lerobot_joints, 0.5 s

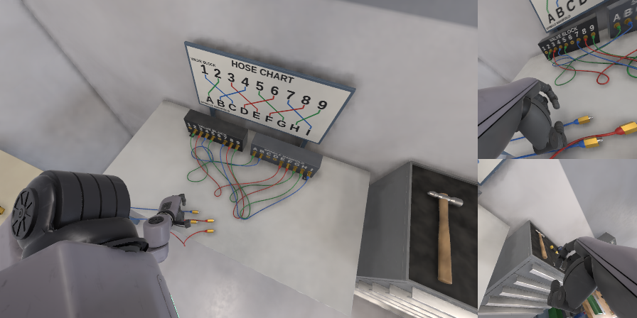R joints -25 15 140 0 -50 0, 406 -311 296, 48 -15 -87, 87 20 44, 12, tips 16 27 109, 23 66 110, 5 44 74, -11 40 66, -27 37 59. L joints -58 -1 114 -48 -46 103, 98 347 65, 11 -4 -99, -35 -94 0, 12, tips 15 -27 109, 23 -66 110, 5 -44 74, -11 -40 66, -27 -38 59. Torso joints 601. Base. Head 59 62. Camera 193 55 896, 24 40 -88, 86 -51 0
{"right_j1.pos": -24.9, "right_j2.pos": 15.2, "right_j3.pos": 140.0, "right_j4.pos": 0.0, "right_j5.pos": -50.1, "right_j6.pos": 0.5, "right_grip.pos": 13, "right_thumb_x.pos": 15.7, "right_thumb_y.pos": 27.5, "right_thumb_z.pos": 108.6, "right_index_x.pos": 22.6, "right_index_y.pos": 65.9, "right_index_z.pos": 109.9, "right_middle_x.pos": 5.0, "right_middle_y.pos": 43.6, "right_middle_z.pos": 74.0, "right_ring_x.pos": -11.3, "right_ring_y.pos": 40.1, "right_ring_z.pos": 66.1, "right_little_x.pos": -27.0, "right_little_y.pos": 37.4, "right_little_z.pos": 59.2, "left_j1.pos": -58.4, "left_j2.pos": -0.6, "left_j3.pos": 114.2, "left_j4.pos": -47.8, "left_j5.pos": -45.9, "left_j6.pos": 102.5, "left_grip.pos": 13, "left_thumb_x.pos": 15.1, "left_thumb_y.pos": -27.4, "left_thumb_z.pos": 108.5, "left_index_x.pos": 22.6, "left_index_y.pos": -65.9, "left_index_z.pos": 109.8, "left_middle_x.pos": 5.0, "left_middle_y.pos": -43.8, "left_middle_z.pos": 73.7, "left_ring_x.pos": -11.3, "left_ring_y.pos": -39.9, "left_ring_z.pos": 65.6, "left_little_x.pos": -27.1, "left_little_y.pos": -37.6, "left_little_z.pos": 59.2, "t1.pos": 601.5, "forward.pos": 0.0, "left.pos": 0.0, "turn_left.pos": 0.0, "pan.pos": 59.2, "tilt.pos": 62.1}

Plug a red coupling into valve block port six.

{"right_j1.pos": -24.9, "right_j2.pos": 15.2, "right_j3.pos": 140.0, "right_j4.pos": 0.0, "right_j5.pos": -50.1, "right_j6.pos": 0.5, "right_grip.pos": 13, "right_thumb_x.pos": 15.8, "right_thumb_y.pos": 27.3, "right_thumb_z.pos": 108.6, "right_index_x.pos": 23.2, "right_index_y.pos": 65.9, "right_index_z.pos": 109.9, "right_middle_x.pos": 5.0, "right_middle_y.pos": 43.6, "right_middle_z.pos": 74.0, "right_ring_x.pos": -11.4, "right_ring_y.pos": 40.1, "right_ring_z.pos": 65.7, "right_little_x.pos": -27.0, "right_little_y.pos": 37.6, "right_little_z.pos": 58.6, "left_j1.pos": -57.6, "left_j2.pos": 1.2, "left_j3.pos": 109.6, "left_j4.pos": -49.9, "left_j5.pos": -42.8, "left_j6.pos": 107.0, "left_grip.pos": 13, "left_thumb_x.pos": 15.2, "left_thumb_y.pos": -27.2, "left_thumb_z.pos": 108.6, "left_index_x.pos": 22.2, "left_index_y.pos": -66.0, "left_index_z.pos": 109.7, "left_middle_x.pos": 5.0, "left_middle_y.pos": -43.9, "left_middle_z.pos": 73.6, "left_ring_x.pos": -11.5, "left_ring_y.pos": -39.8, "left_ring_z.pos": 65.8, "left_little_x.pos": -27.4, "left_little_y.pos": -38.0, "left_little_z.pos": 59.6, "t1.pos": 601.5, "forward.pos": 0.1, "left.pos": 0.1, "turn_left.pos": 0.0, "pan.pos": 59.0, "tilt.pos": 62.1}
